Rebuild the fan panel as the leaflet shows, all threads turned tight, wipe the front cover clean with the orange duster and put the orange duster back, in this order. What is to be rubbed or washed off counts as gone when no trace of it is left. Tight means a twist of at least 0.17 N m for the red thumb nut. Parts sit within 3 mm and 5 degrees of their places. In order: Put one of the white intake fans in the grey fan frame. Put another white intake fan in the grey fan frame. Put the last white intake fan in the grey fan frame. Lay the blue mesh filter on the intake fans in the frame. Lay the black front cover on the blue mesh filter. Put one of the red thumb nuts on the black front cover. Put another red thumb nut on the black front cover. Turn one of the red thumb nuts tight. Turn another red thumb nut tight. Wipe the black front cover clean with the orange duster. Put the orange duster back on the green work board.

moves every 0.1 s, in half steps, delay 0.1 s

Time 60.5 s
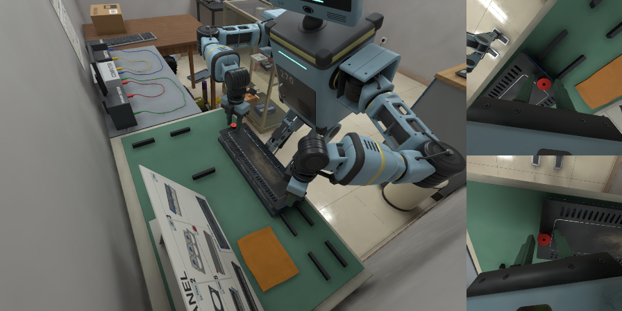C548 R508648423500600500582500443039e476589494 L555648338500600499454500411039e632598336

R500500500500394500500
R500500500500420500500
R500500500500462500500
hold
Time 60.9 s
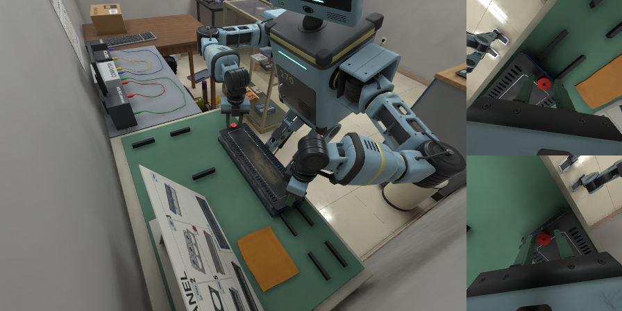C548 R508648423500600500599500512039e476589494 L555648338500600499454499411039e632598336

hold
R500500500500500500461 L500500500500500500461
hold
hold
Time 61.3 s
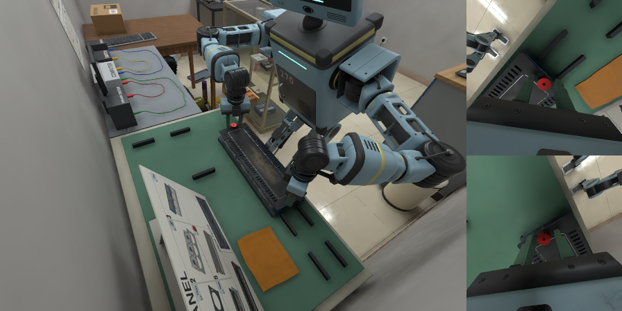C548 R508648423500600500599500517032e476589494 L555648338500600499454499411027e632598336

hold
R500500500500508500500 L500500500500508500500
R500500500500548500500 L500500500502546499500
R500500500500588500500e500494497 L500500500502588499500
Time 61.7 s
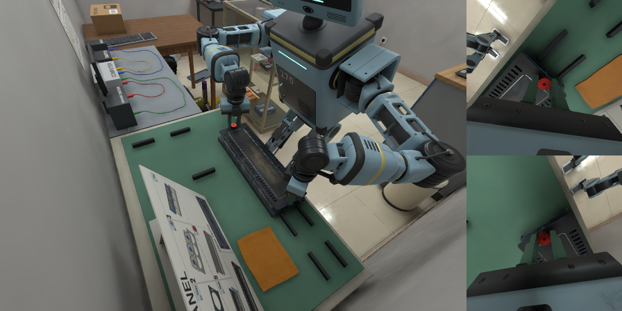C548 R508648423500600500600500509024e476589494 L555648338500600500447500415024e631598336

R500500500500606500500 L500500500500606500500e502492499
R500500500501610502500 L500500500500610500500
R500500500501610502500 L500500500502610499500
R500500500500608500500 L500500500502608499500
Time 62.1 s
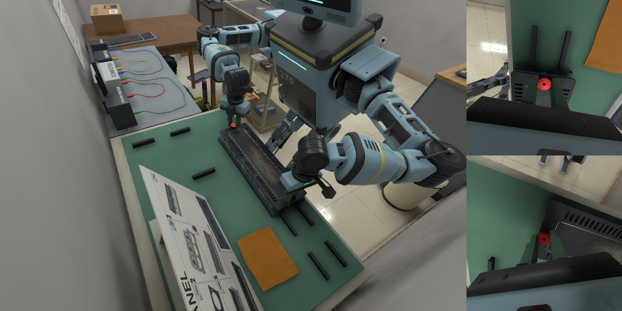C548 R508648423500600500576500435024e476589493 L555648338500600500402500479023e632597336

R500500500500608500500 L500500500500608500500
R500500500500610500500 L500500500500610500500
R500500500500610500500 L500500500500610500500
R500500500501608502500e502492499 L500500500502610499500
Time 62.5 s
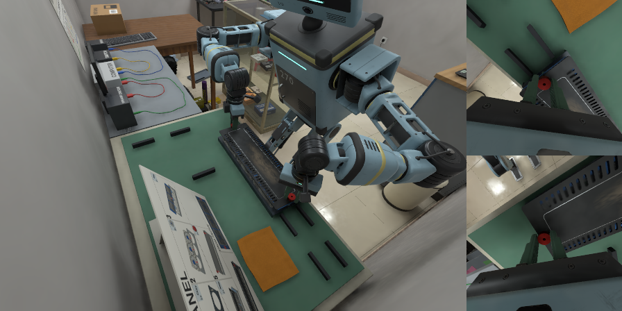C548 R508648423500600500513500401024e476589494 L555648338500600500413500549023e632597336

R500500500501610502500 L500500500502610499500
R500500500500612500500 L500500500500610500500
R500500500500610500500 L500500500500610500500
R500500500501608502500 L500500500502610499500
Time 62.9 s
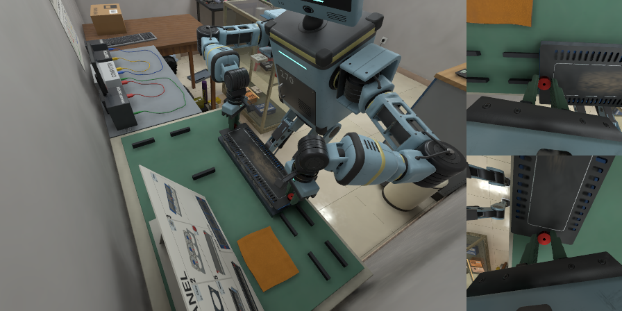C548 R508648423500600500435500424024e477589494 L555648338500600500479500598023e632597336

R501500502501610502500 L500500500502610499500
R501500502498610501500e498494501 L500500500502608499500e502492499
R501500502498610501500 L500500500502610499500
R501500502500610500500 L500498500503610500500
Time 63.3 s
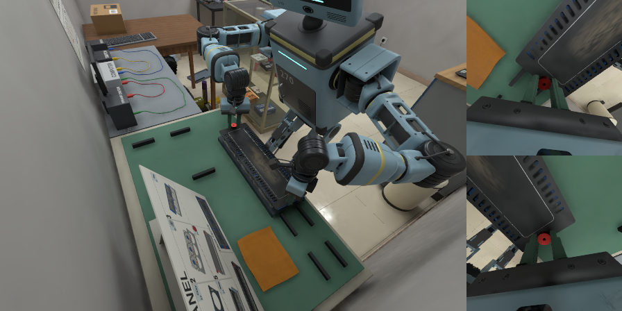C548 R508648423500600500400500497024e476588494 L555648338500600500558500582023e631597335

R501498502500610500500 L500498500503610500500
R501498502500610500500 L500498500500610500500
R501498502502608499500 L500498500500610500500
R500498500502610499500e502494496 L500498500500610500500
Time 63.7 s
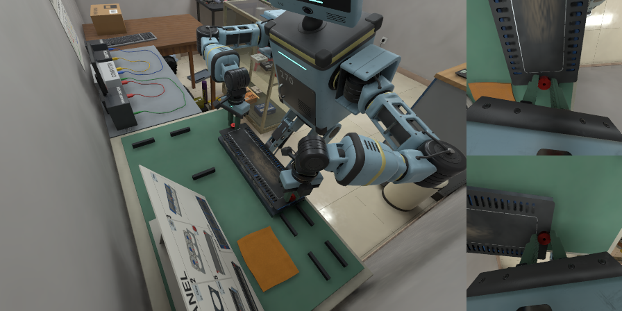C548 R508648423500600499431500573024e476589494 L555648338500600500599500511023e632597335

R500498500500610500500 L500498500500610500500
R500498500501610502500 L500498500500610500500
R500498500501610502500 L500498500500610500500
R500498500500602500500 L500498500502602499500e497496500
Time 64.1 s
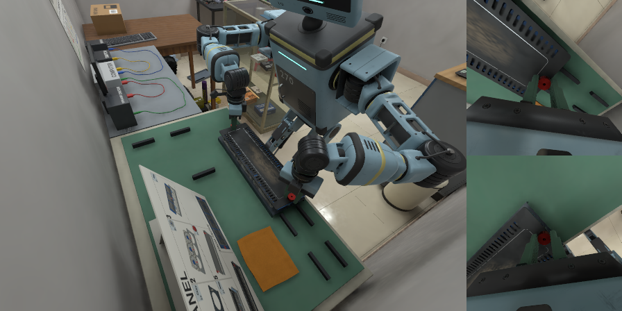C548 R508648423500600500518500598024e476588494 L555648338500600500567500426023e632597336

R500498500500564500500 L500498500502562499500
L500498500500522500500
hold
hold
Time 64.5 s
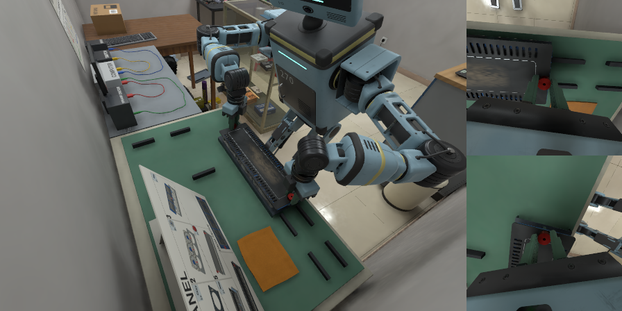C548 R508648423500600500554500584024e477588494 L555648338500600500535500406023e631596336

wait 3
R500496500 L500496500
hold
hold
R501496502500500500515 L500496500500500500516
hold
hold
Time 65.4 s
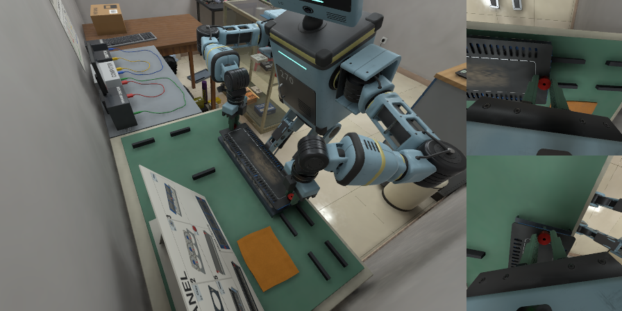C548 R508648423500600500554500584030e477588494 L555648338500600500535500406024e631596336

R500502500
R500502500500476500500 L500502500500476500500
R500502500500430500500 L500502500498430501500
R500500500500400500500 L501500502498400501500
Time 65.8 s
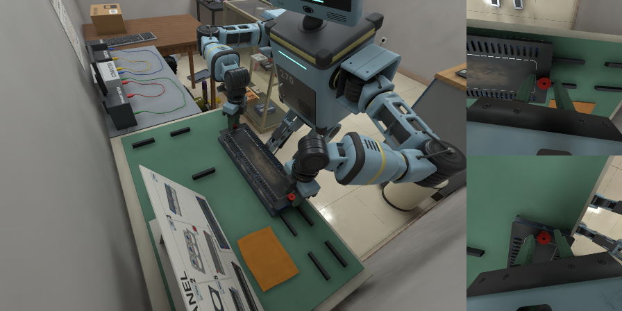C548 R508648423500600500541500591039e476588494 L555648338500600500548500412039e632597336

R500500500500392500500 L501500502500392500500
R500500500500390500500 L500500500500390500500e502496499
R500500500500390500500e500496500 L500500500500390500500
R500500500500390500500 L500498500500390500500
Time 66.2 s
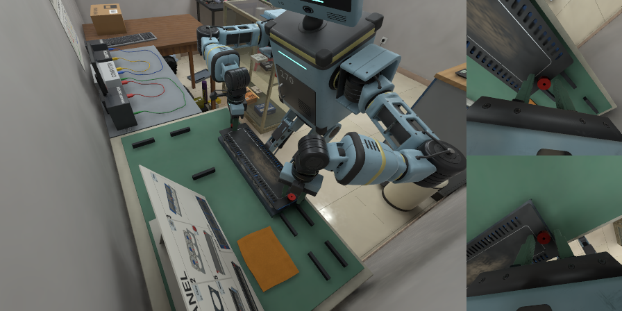C548 R508648423500600500460500592039e476588494 L555648338500600500597500476039e632596335

R502498499500390500500 L500500500500390500500
R500502500502392499500 L500502500500390500500
R500500500500390500500 L499500498498390501500
R500500500499390498500 L500500500498392501500
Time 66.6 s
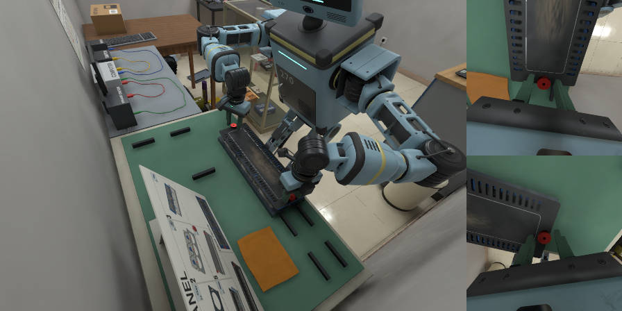C548 R508648423500600500409500542039e477588493 L555648338500600501588500548039e631596336

R500500500500390500500 L501500502500392500500
R500500500500390500500 L500500500500390500500
R500500500502392499500 L499500498498390501500
R500500500502390499500e500494500 L500500500498390501500e500496500
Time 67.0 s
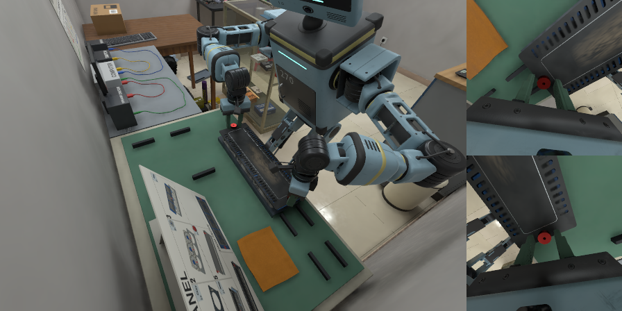C548 R508648423500600500408500460039e476589494 L555648338500600500524500597039e632597336

R500500500500390500500 L501500502500390500500
R500498500500390500500 L500498500500390500500
R500500500500392500500 L500500500500392500500
R500500500499392498500 L500500500500392500500
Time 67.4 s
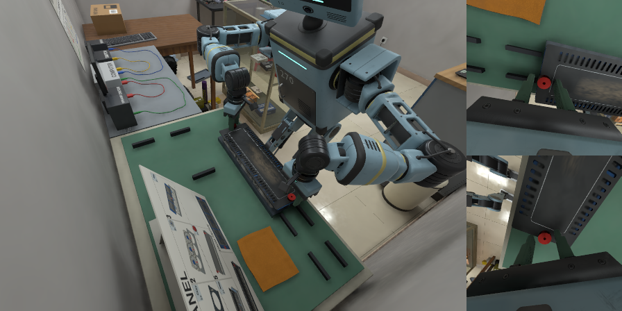C548 R508648423500600500478500402039e477588494 L555648338500600500435500576039e632597336

R500500500502392499500 L500500500500390500500
R500500500500390500500 L500500500499390498500e499496498
R502500499500390500500 L500500500499390498500
R500500500500390500500 L500500500498390501500
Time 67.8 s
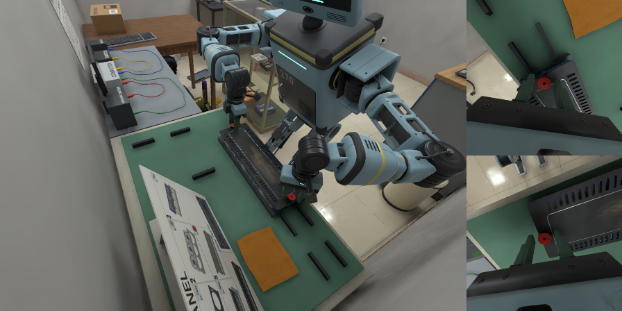C548 R508648423500600500558500418039e476589494 L555648338500600500400500503039e631597335

R500498500500390500500e500492500 L500500500498392501500
R500500500500390500500 L500500500500392500500
R500500500500390500500 L500500500500390500500
R500500500502416499500 L500500500500414500500
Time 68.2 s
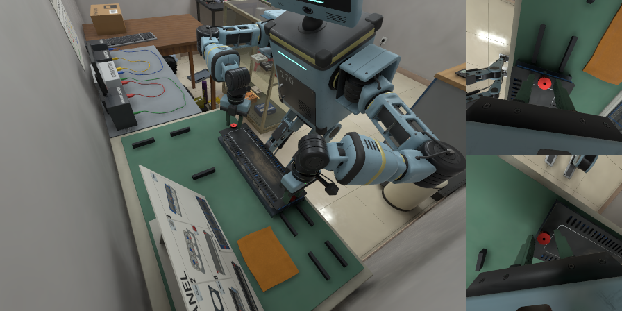C548 R508648423500600499599500489039e476589494 L555648338500600500430500428039e632597336

R500500500500460500500 L500500500500460500500
hold
L500500500500500500500
hold
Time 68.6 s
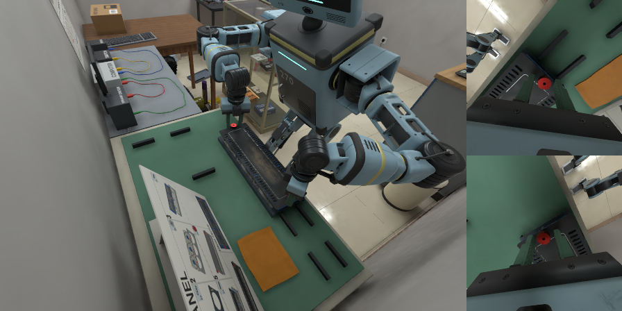C548 R508648423500600499599500517039e476589494 L555648338500600500454500411039e632598336

hold
hold
R499502498 L500502500
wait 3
R501500502500500500461 L500500500500500500461
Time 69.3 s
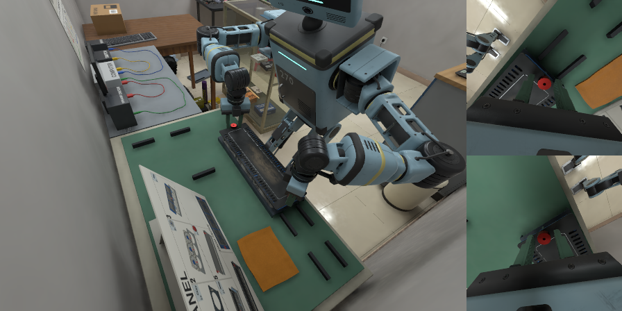C548 R508648423500600499599500517039e476589494 L555648338500600500453500412039e631598336

hold
hold
R500500500
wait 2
R500500500500526500500 L500500500500524500500
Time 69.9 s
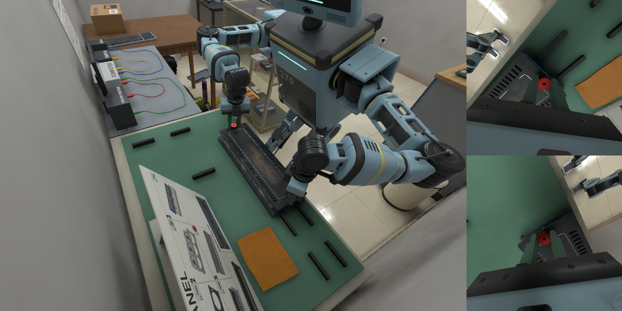C548 R508648423500600499599500517024e476589494 L555648338500600500453500411023e631598336

R500500500500570500500 L500500500500570500500
R500500500500600500500 L500500500500600500500e500492500
R500500500500608500500 L500500500500608500500
R500500500500610500500 L500500500502610499500
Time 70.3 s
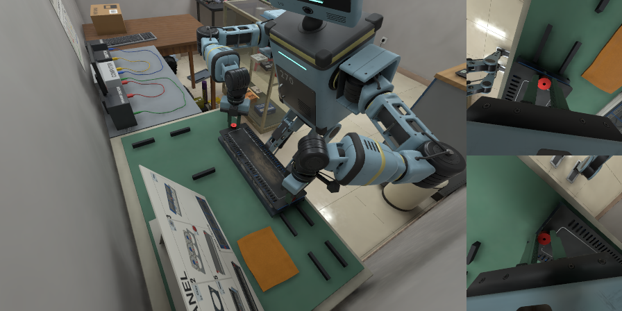C548 R508648423500600500596500472024e476589494 L555648338500600500420500441023e632597336

R500500500500610500500e500496497 L500500500502610499500
R500500500500608500500 L500500500500610500500
R500500500500610500500 L500500500500610500500
R500500500500610500500 L500500500500610500500
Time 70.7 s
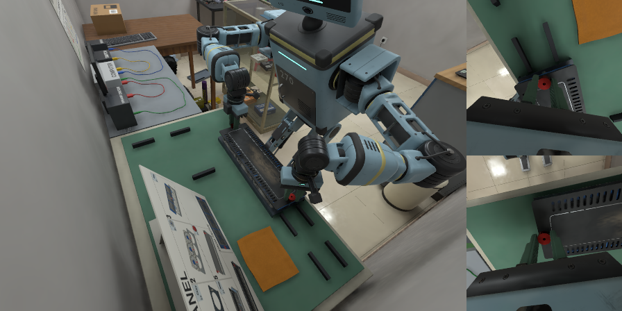C548 R508648423500600500534500406024e476589494 L555648338500600500405500530023e632597336

R500500500500610500500 L500500500502610499500e500496500
R500500500500610500500 L500500500502610499500
R500500500500610500500 L500500500500608500500
R500500500500610500500 L500500500500610500500
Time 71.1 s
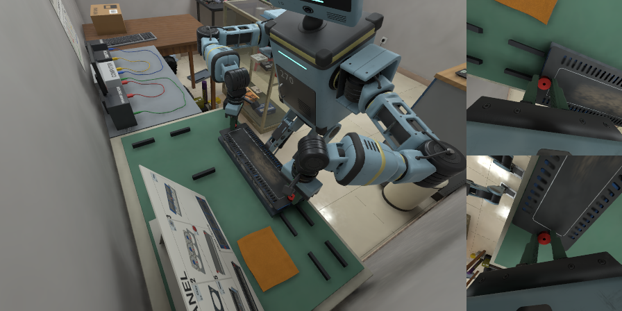C548 R508648423500600500462500407024e477589494 L555648338500600500449500586023e631597336

R500500500500608500500e500494500 L500500500502610499500
R500500500500610500500 L500500500502610499500
R500500500501610502500 L500500500502610499500
R500500500501608502500 L500500500500608500500
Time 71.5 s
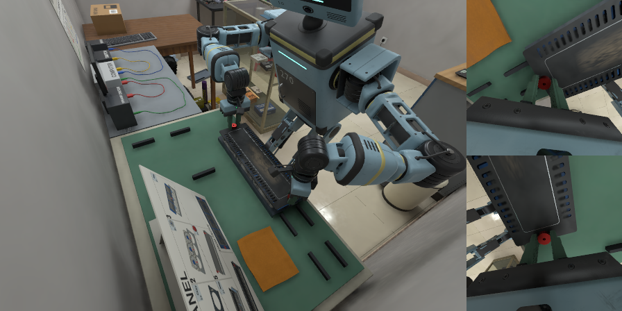C548 R508648423500600500406500467024e477589494 L555648338500600500530500595023e631597336

R500498500500610500500 L500500500503610500500e502490499
R500498500498610501500 L500500500502610499500
R500498500498610501500e500494500 L500500500500608500500
R500498500500610500500 L500500500500610500500
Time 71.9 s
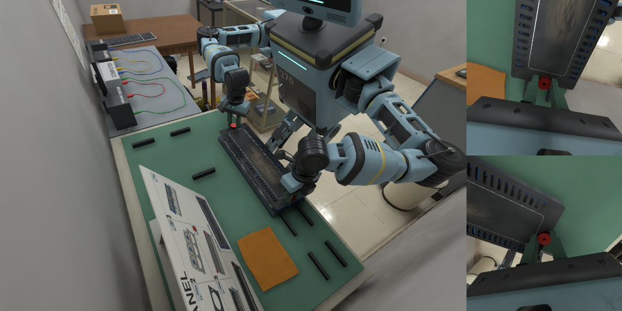C548 R508648423500600500418500557024e476589494 L555648338500600500595500532023e632596335

R500498500500608500500 L500498500502610499500
R500498500500608500500 L500498500502608499500
R500498500500610500500 L500498500500608500500
R500498500500610500500e500494500 L500498500500610500500
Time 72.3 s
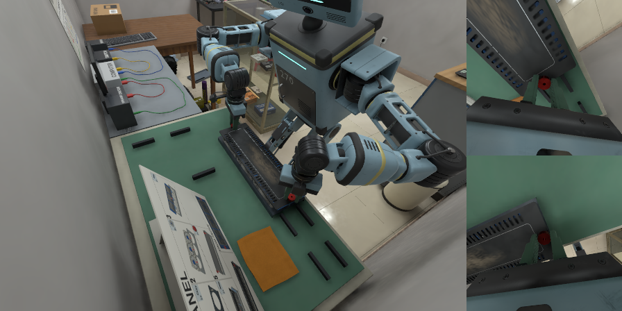C548 R508648423500600500486500599024e476589494 L555648338500600500587500451023e632596336

R500498500500610500500 L500498500500610500500
R500498500500584500500 L500498500500584500500
R500498500500540500500 L500498500500540500500
L500498500500510500500
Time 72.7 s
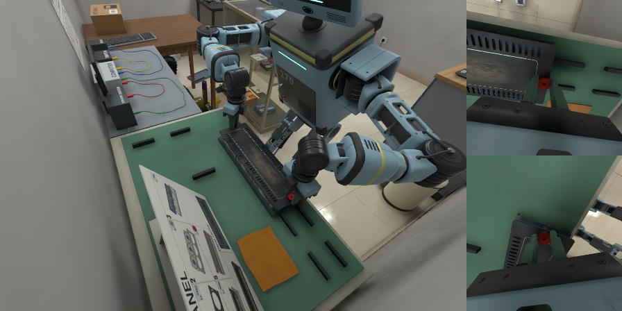C548 R508648423500600500550500587024e476588494 L555648338500600500539500408023e632596336

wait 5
R500496500 L500496500
hold
hold
R501496502500500500515 L500496500500500500516
hold
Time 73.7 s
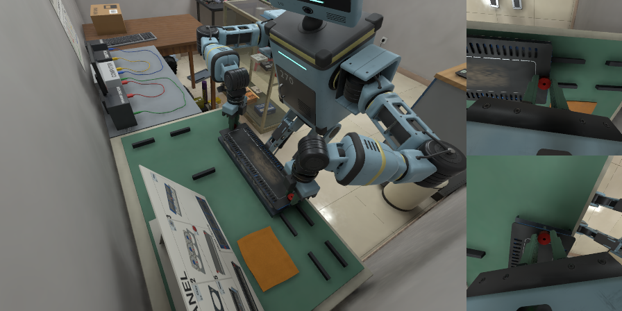C548 R508648423500600500553500585024e476588494 L555648338500600500535500406023e632597336

hold
R500502500
R500502500500476500500 L500502500500476500500
R500500500500432500500 L500502500500432500500
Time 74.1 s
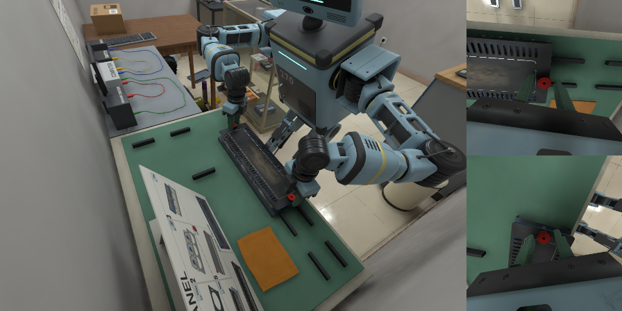C548 R508648423500600500554500584039e476588494 L555648338500600500535500406039e632596336

R500500500500402500500 L500500500500402500500
R500500500500390500500 L500500500500390500500
R500500500500390500500 L501500502500390500500e500494500
R500500500500390500500 L500500500500390500500
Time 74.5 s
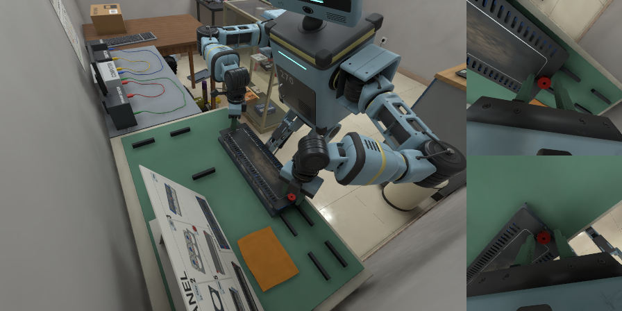C548 R508648423500600500491500600039e476589494 L555648338500600500585500447039e631597336

R500500500500390500500 L500500500500390500500
R502500499500390500500 L500502500500392500500
R502500499500390500500 L500500500498392501500
R500500500500390500500e500494500 L500500500497390500500
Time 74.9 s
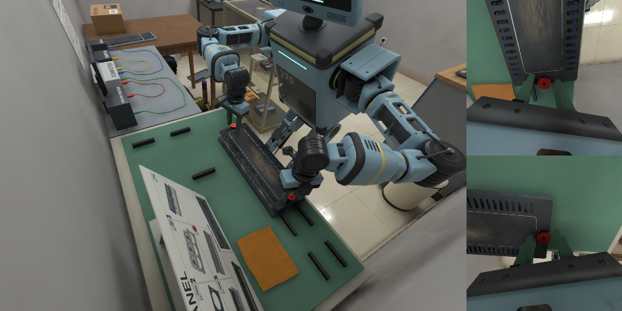C548 R508648423500600500420500560039e476589494 L555648338500600501596500527039e631597336

R500500500500390500500 L500500500500388500500
R500500500500392500500 L500500500500390500500
R500500500500392500500 L500500500500392500500e502492499
R500500500500390500500 L500500500498392501500
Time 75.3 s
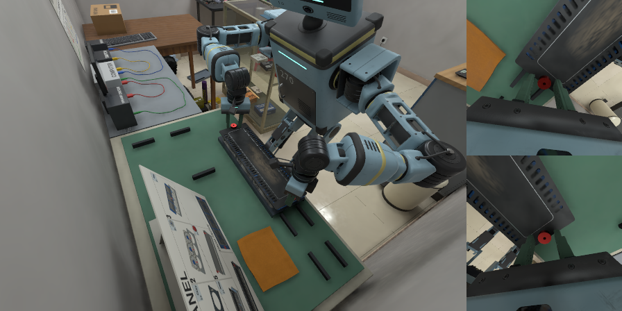C548 R508648423500600500402500480039e477589494 L555648338500600500543500590039e631597336

R500500500502390499500 L500498500498390501500
R500498500502390499500 L500500500500390500500
R500500500500392500500 L500500500500390500500
R500500500500392500500e500494503 L500500500498390501500
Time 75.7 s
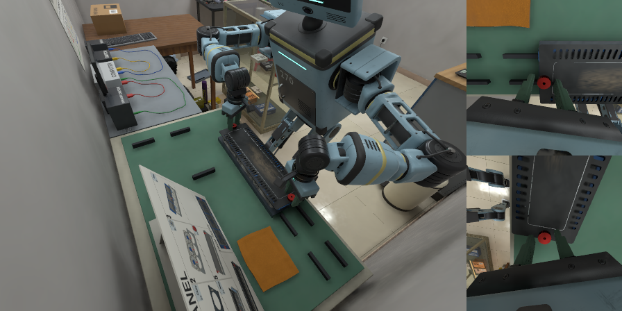C548 R508648423500600500449500414039e477589493 L555648338500600500462500593039e632597335

R500500500500390500500 L500500500498392501500
R500500500500390500500 L500500500500392500500
R500502500502390499500 L500500500500390500500
R500500500502390499500 L500500500500388500500
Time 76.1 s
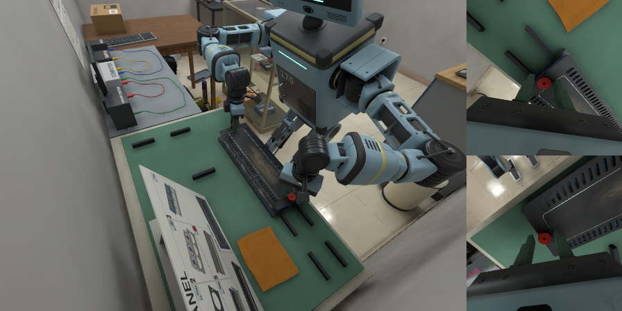C548 R508648423499600500529500404039e477589494 L555648338500600500406500535039e632597336

R500500500500390500500 L500500500500390500500
R500500500500390500500 L500500500500390500500
R500500500500390500500 L500500500500390500500
R500500500500392500500 L500500500500392500500e499492498
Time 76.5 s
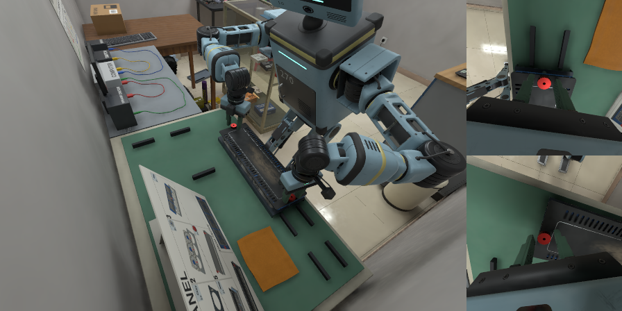C548 R508648423500600500591500459039e477589494 L555648338500600500412500452039e632597336

R500500500500416500500e500494500 L500500500500416500500
R500498500500460500500 L500498500500460500500
hold
R500502500
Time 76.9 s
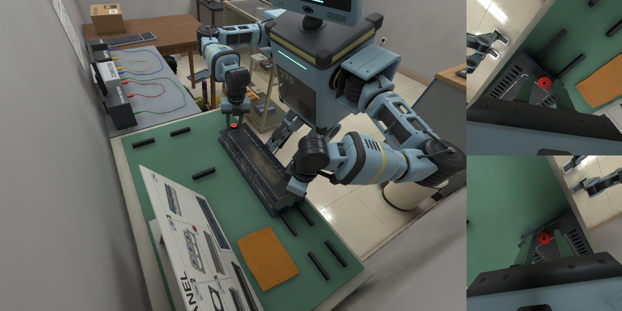C548 R508647423500600499599500517039e476588494 L555648338500600500454500411039e632596336

hold
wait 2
R500502500
hold
hold
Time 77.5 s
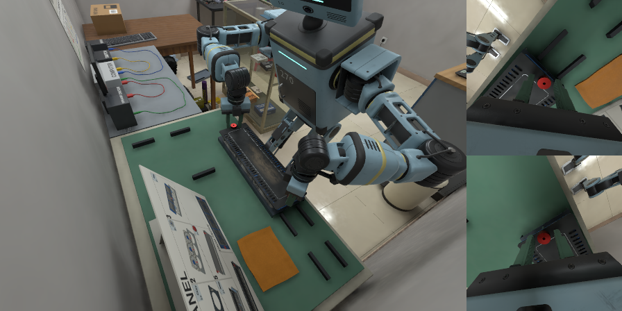C548 R508648423500600500599500516039e477589494 L555648338500600500453500412039e632596336

hold
R500500500500500500461 L500500500500500500461
hold
hold
hold
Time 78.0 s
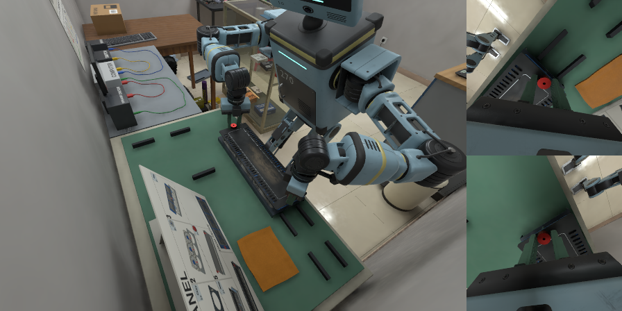C548 R508648423500600500599500516024e476589494 L555648338500600500453500412024e632596336

hold
hold
R500500500500524500500 L500500500500524500500
R500500500500568500500 L500500500500568500500
R500500500500600500500 L500500500500600500500
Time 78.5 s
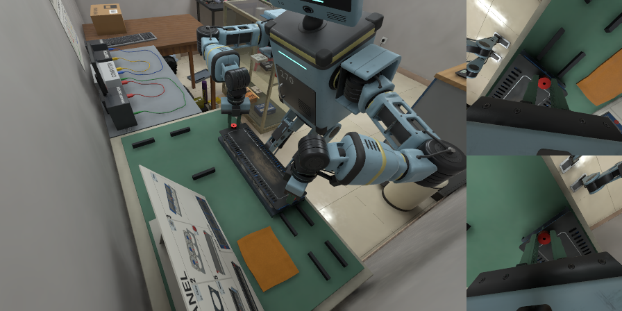C548 R508648423500600500600500501024e477589494 L555648338500600500441500419023e632596336

R500500500500608500500 L500500500500608500500
R500500500500610500500 L500500500500610500500
R500500500500610500500e500494500 L500500500500610500500
R500500500500610500500 L500500500502610499500
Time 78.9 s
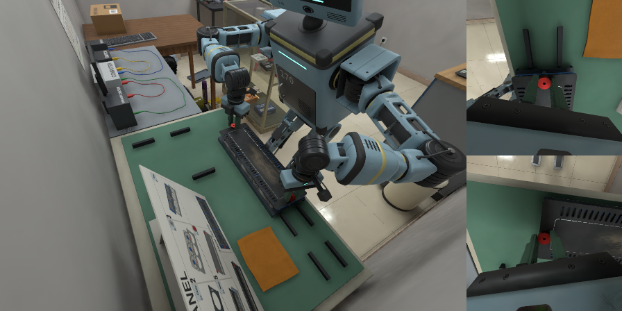C548 R508648423500600500569500428024e477589494 L555648338500600500401500488023e632597336

R500500500500610500500 L500500500502610499500
R500500500500610500500 L500500500500610500500
R500500500500610500500 L500500500500610500500
R500500500500610500500 L500500500500610500500
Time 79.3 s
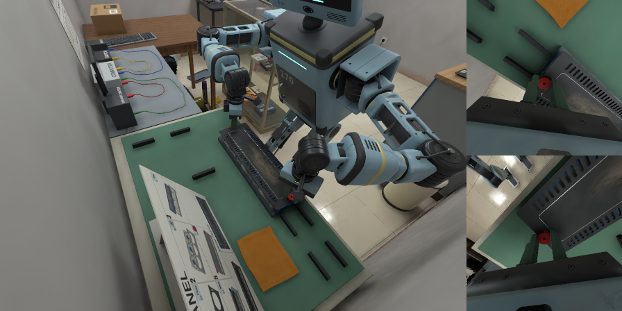C548 R508648423500600500493500400024e477589493 L555648338500600500425500566023e632597336

R501500502500610500500 L500500500500610500500
R501500502500610500500e500494500 L500500500500610500500
R501500502501610502500 L500500500500610500500
R501500502501610502500 L500500500502610499500
